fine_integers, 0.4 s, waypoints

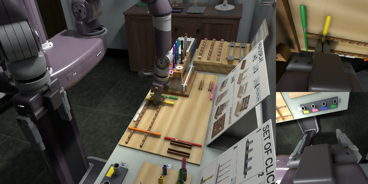R 251 -342 1094, 0 0 -100, 0 -100 0, 94. L 346 180 822, -17 1 -99, -2 -100 0, 8. Base. Camera 612 -634 1459, -33 76 -56, 93 35 -8
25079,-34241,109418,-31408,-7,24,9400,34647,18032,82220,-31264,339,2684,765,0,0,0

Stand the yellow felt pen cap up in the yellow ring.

25094,-34243,109420,-31416,-6,10,9400,34874,18259,86225,-31358,817,1206,0,15,-14,4
